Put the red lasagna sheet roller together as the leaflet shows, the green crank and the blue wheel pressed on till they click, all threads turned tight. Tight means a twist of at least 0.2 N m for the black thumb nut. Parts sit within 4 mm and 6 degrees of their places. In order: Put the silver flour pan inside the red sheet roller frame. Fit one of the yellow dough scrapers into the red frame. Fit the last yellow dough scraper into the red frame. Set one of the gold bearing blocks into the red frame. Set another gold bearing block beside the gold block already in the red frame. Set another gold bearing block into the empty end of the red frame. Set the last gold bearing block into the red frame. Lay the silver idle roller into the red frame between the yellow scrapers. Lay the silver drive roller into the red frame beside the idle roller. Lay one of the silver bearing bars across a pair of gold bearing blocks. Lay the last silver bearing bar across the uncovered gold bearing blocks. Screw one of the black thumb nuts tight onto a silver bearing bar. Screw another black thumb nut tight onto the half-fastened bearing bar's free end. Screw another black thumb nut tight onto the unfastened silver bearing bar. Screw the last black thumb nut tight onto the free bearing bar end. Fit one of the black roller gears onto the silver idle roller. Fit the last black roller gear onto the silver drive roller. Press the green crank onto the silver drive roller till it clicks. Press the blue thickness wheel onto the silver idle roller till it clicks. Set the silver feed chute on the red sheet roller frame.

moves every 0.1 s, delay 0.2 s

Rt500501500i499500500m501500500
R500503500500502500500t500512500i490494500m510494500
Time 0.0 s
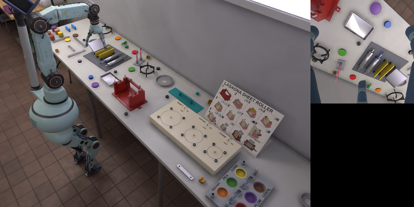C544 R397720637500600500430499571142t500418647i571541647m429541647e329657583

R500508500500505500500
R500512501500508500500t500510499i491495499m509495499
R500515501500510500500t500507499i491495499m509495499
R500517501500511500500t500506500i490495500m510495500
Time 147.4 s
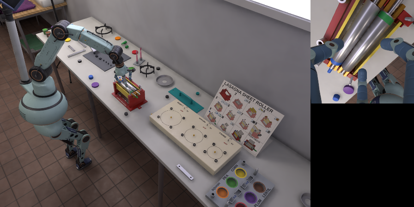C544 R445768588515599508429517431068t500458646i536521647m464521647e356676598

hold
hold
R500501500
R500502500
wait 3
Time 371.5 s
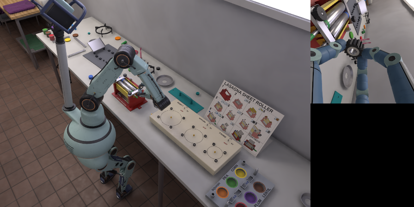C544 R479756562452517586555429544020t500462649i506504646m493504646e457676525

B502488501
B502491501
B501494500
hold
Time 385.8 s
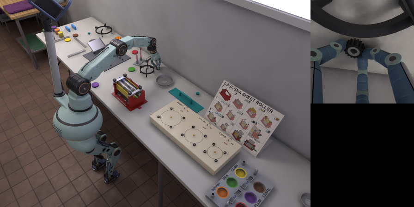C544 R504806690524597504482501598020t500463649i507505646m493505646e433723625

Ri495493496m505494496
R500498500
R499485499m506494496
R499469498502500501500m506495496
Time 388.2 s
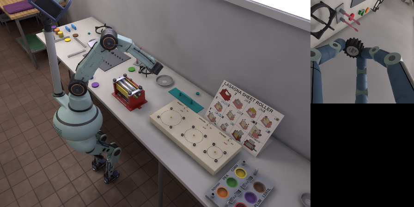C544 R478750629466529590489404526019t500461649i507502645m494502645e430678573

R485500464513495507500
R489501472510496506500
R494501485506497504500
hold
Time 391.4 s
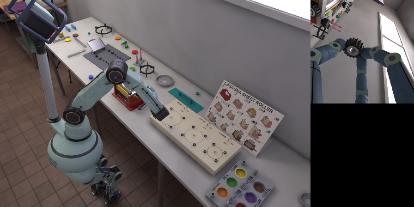C544 R479749548457501590500400500019t500461649i507502645m494502645e448685502

R495528505
R494538507
R493544507
R493545507
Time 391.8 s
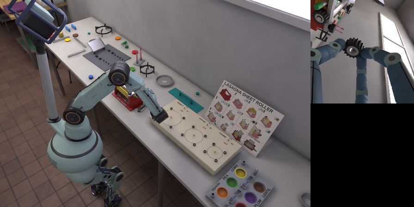C544 R477757550457500590500400500019t500461649i507502645m494502645e451688502

R493540508
R490529511
R489517512
R492508508
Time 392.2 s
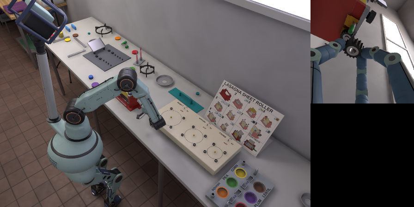C544 R474776553457500590500400500019t500461649i507502645m494502645e460699504

hold
hold
hold
R499498502497499498500
R498497503495498496500
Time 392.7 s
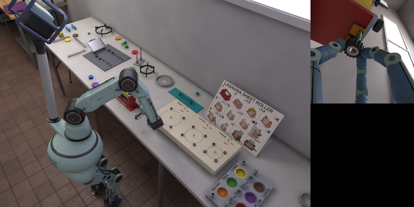C544 R472779556457500590500400500019t500461649i507502645m494502645e461701506

R498497503496498496500
R498498503498499498500
R498499503
R498500503
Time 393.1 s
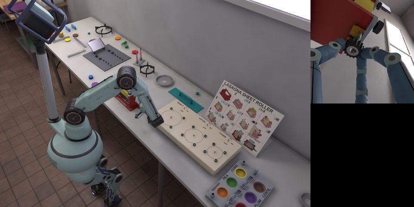C544 R471778557456507589496400505019t500461649i507502645m494502645e459698507

R497500504
R496500505
R493500508
R491500510
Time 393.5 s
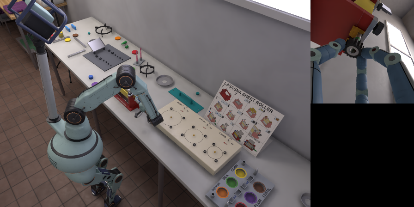C544 R470778558456507589495400506019t500461649i507502645m494502645e458697508

R491500510
R492499509
R494499508
R495500506
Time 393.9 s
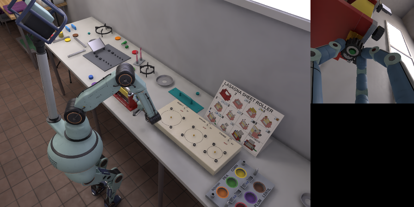C544 R467778563456507589495400506019t500461649i507502645m494502645e457696510

hold
R499500501
hold
hold
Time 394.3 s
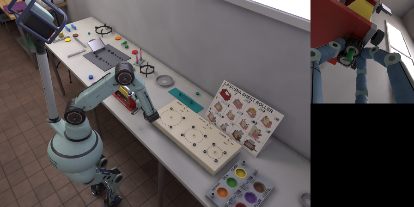C544 R465778565456507589495400506019t500460649i507502645m494502645e456695512

Rt500491500i503502500m497502500
hold
Rt500490500i503502500m497502500
Rt500494499i503502500m497502500
Rt500498498i503503500m497503500
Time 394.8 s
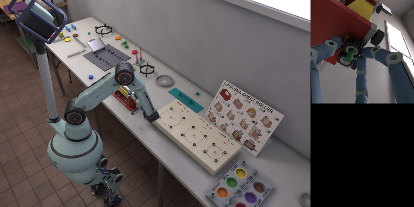C544 R465778565456507589495400506028t500453649i509503645m492503645e456695512

Rt500501498i503503500m497503500
Rt500503499i504503501m496503501
Rt500503499i505503501m495503501
Ri505504502m495503502
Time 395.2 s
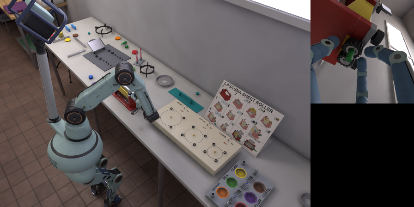C544 R465778565456507589495400506035t500450647i512506645m489506645e456695512

Ri504503501m495503501
Rm497502501
hold
hold
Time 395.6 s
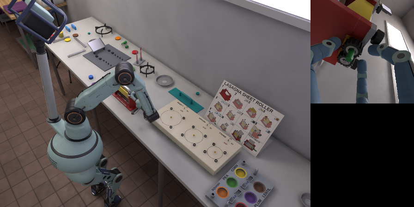C544 R465778565456507589495400506042t500453647i518510646m483509646e456695512

R509500489498500501500t500508500i507504500m493504500
R518500479496501504500t500512500
R519498478488503511500t500512500i505503500
R514494483479505518500t500512500
R509488490476508521500t500502499i496498498m504498498
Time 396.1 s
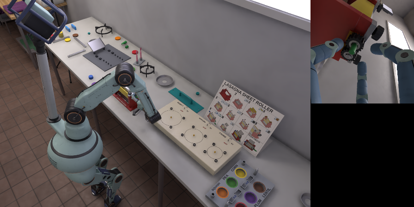C544 R468778561456509589498400509045t500460647i523513646m478512646e457695509

R507484494476509522500t500504500i501500500m500501500
R508485499476510522500t500504499i495497499m505498499
R512487504476512521500t500511497i490494496m510494496
R515490508477514521500t500501500i499500500m500499500
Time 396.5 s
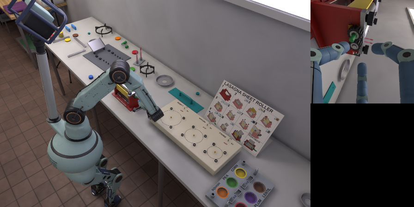C544 R473774555460525588530413539040t500468646i523513646m478513646e450687506

R517493508477515521500i506503502m494503502
R518497508478516520500t500496502
R518498508479517519500
R518499508479519519500
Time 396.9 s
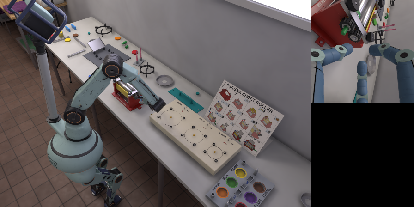C544 R479770558465543583563445555033t500473646i520512645m480511645e442680508

R518499508479520518500
R517500508480521517500
R518501508481523517500
R518501509482524516500
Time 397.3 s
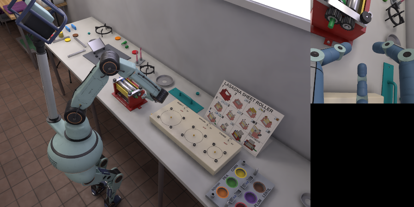C544 R488770561472559575588484545041t500471647i525514647m475514647e438677511

R518501509482525515500
R517501508482526514500
R517501508483527513500
R518502509484528512500
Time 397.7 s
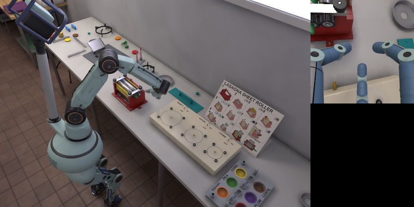C544 R496771564480573565598517511041t500471647i525514647m475514647e437677514

R517502509485528511500
R517502509486529510500
R517502508487530509500
R517502508487531508500
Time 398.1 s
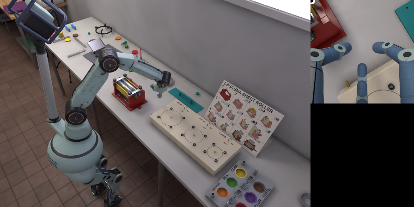C544 R504772568488585552588533466041t500471647i525514647m475514647e436677518

R518502509488531506500
R518503510488532505500
R517503509489532504500
R517503509490533503500
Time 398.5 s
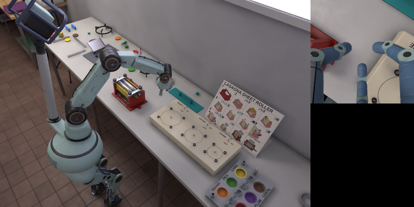C544 R511773571497593538559532426041t500471647i525514647m475514647e438680523

R517502509491533502500
R517502509492533500500
R517503509492533499500
R517503510493533498500
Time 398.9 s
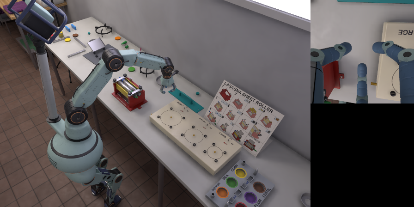C544 R519774574506597522514521403041t500471647i525514647m475514647e440684528

R518503510494534496500
R517503509494534495500
R516503509495531494500
R510502505497519496500
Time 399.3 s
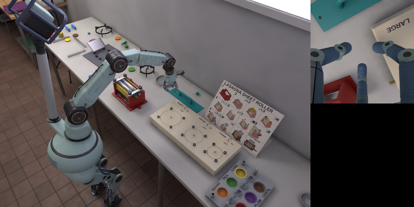C544 R527776577515599505465510407041t500471647i525514647m475514647e444691535

hold
hold
R500500500
hold
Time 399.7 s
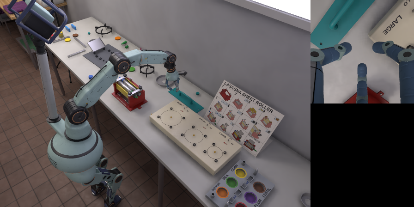C544 R532776579520598495440508421041t500471647i525514647m475514647e446697539

hold
B500501500
B500503500
B501505500
